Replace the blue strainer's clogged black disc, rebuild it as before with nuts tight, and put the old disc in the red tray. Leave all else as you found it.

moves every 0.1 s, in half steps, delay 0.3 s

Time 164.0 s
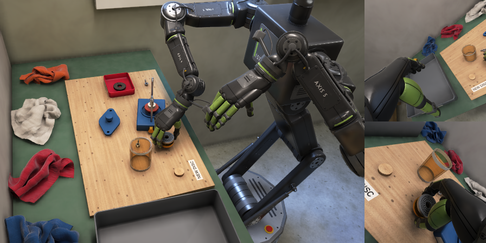C542 R506720469498600498421497438052t515513625i523580625m506580625r490540566l479539559e505642552 L543639413500600501594500534096t515512623i521394624m504394625r487393622l472396602e618633384

Rt500511499i500497500m500497499r500500497l500500498
Rt501518497i500494499m500494498
Ri499493499m500493498r500500497l501500497
R501494503t501518497i499490499m500490498r500500497
R501484503r500500497l501501498
R501466504r500500497l500500498
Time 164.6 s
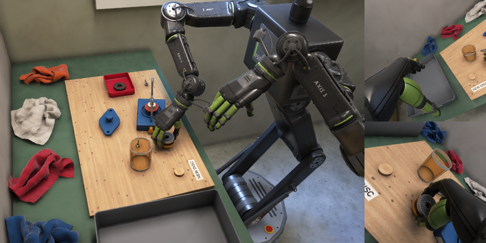C542 R506721469498600498421497438047t515516624i524578625m506578625r490540564l479539557e505642552 L543639413500600501594500534096t515512623i521394624m504394625r487393622l472396602e618633384

R500446506i499490498r500500497l500500498
R496426511e499448515
R493408519r500501497l500501498e500434528
R490398528e503434537
R488398534501500498500e507436545
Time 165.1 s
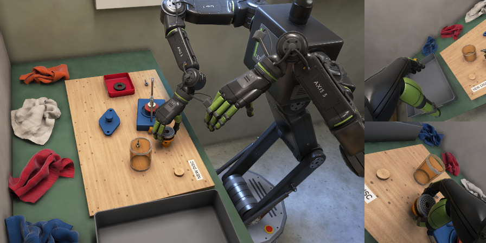C542 R506710470498600498421497438047t515515624i524577625m506577625r490540559l479539554e505635555 L543639413500600501594500534096t515512623i521394624m504394625r487393622l472396602e618633384

R484402539r499501498l500501499e510442548
R482416544e511454557
R479436552e512468560
R478464556e510484561
R473484567t502518497r500501499l500501499e511498568
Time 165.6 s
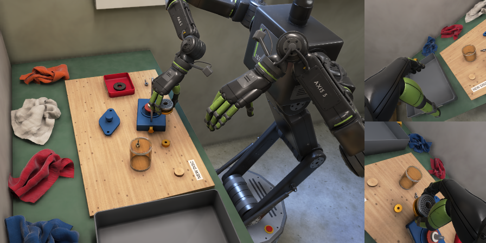C542 R502686478498600498421497439047t515515624i524577625m506577625r490542557l479541552e506621565 L543639413500600501594500534096t515512623i521394624m504394625r487393622l472396602e618633384

R464492581e515510582
R465506585e519516583
R471518574
R482536551
R490556528
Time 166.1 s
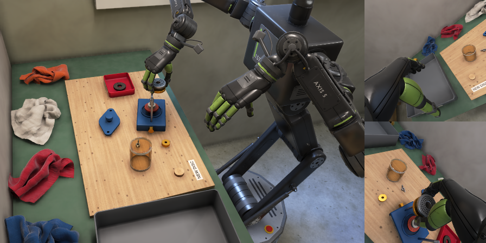C542 R493680498498600498421497439047t516515625i524577625m506577625r490543556l478542551e511618590 L543639413500600501594500534096t515512623i521394624m504394625r487393622l472396602e618633384

R495558513
R498542506
R501520503
R504506501
hold
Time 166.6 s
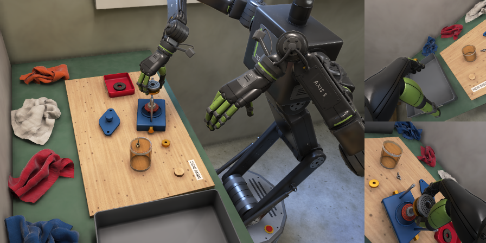C542 R490692505498600498421498438047t516515625i524577625m506577625r490543555l478542551e512625596 L543639413500600500594500534096t515512623i521394624m504394625r487393622l472396602e618633384

hold
hold
R499508502501500503500
R497518501503500503500
R500522500e494506487
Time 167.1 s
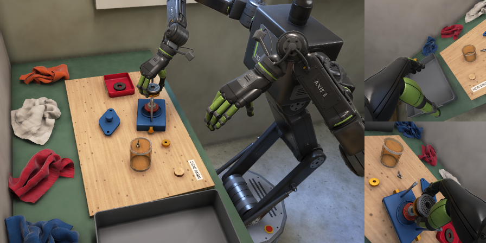C542 R490694505498600498421498438047t516515625i524577625m506577625r490543555l478542551e511627596 L543639413500600500594500534096t515512623i521394624m504394625r487393622l472396602e618633384

R502524501e495506490
R501524503t500518497
R501524503
R501524503
R501526503
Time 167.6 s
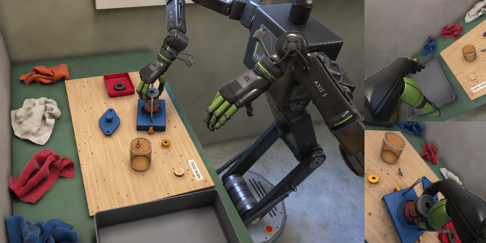C542 R490700505497600500421497438047t516515625i524577625m506577625r490543555l478542551e510629594 L543639413500600501594500534096t515512623i521394624m504394625r487393622l472396602e618633384

R501522503
R499514502
hold
hold
R501498503
